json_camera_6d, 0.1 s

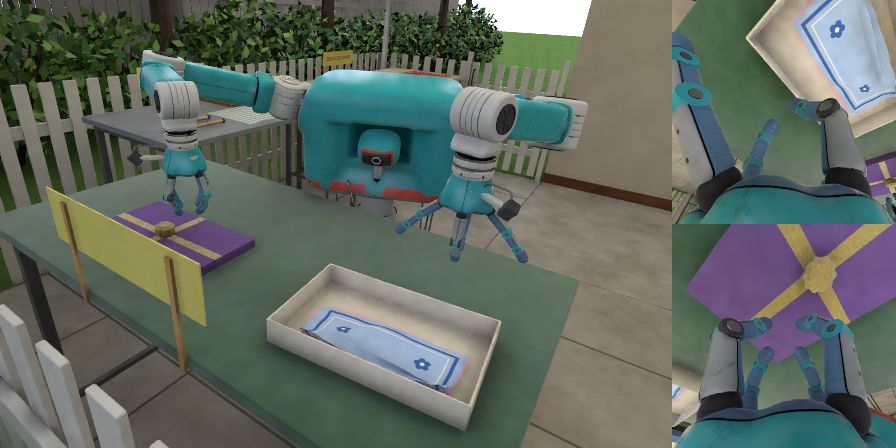R -304 -38 903, -5 90 44, 46 -37 81, 39, tips 0 -26 123, 26 0 123, 0 26 123, -26 0 123. L 194 40 696, -5 90 44, -41 38 -83, 23, tips 0 18 123, 96 0 109, 0 -18 123, -96 0 108. Base. Camera 1284, 5 -90 -44
{"right": {"position": [-0.304, -0.038, 0.903], "rotation": [-0.889, -0.240, 0.391, 0.456, -0.374, 0.807], "gripper": 0.039, "thumb": [0.000, -0.026, 0.123], "index": [0.026, 0.000, 0.123], "middle": [0.000, 0.026, 0.123], "ring": [-0.026, 0.000, 0.123]}, "left": {"position": [0.194, 0.040, 0.696], "rotation": [0.911, 0.218, -0.350, -0.410, 0.381, -0.829], "gripper": 0.023, "thumb": [0.000, 0.018, 0.123], "index": [0.096, 0.000, 0.109], "middle": [0.000, -0.018, 0.123], "ring": [-0.096, 0.000, 0.108]}, "base": [0.000, 0.000, 0.000]}

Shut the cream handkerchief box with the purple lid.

{"right": {"position": [-0.319, -0.037, 0.910], "rotation": [-0.889, -0.240, 0.391, 0.456, -0.374, 0.807], "gripper": 0.054, "thumb": [0.000, -0.034, 0.124], "index": [0.034, 0.000, 0.123], "middle": [0.000, 0.034, 0.123], "ring": [-0.034, 0.000, 0.123]}, "left": {"position": [0.194, 0.040, 0.696], "rotation": [0.911, 0.218, -0.350, -0.410, 0.381, -0.828], "gripper": 0.023, "thumb": [0.000, 0.018, 0.123], "index": [0.096, 0.000, 0.109], "middle": [0.000, -0.018, 0.123], "ring": [-0.096, 0.000, 0.108]}, "base": [0.000, 0.000, 0.000]}
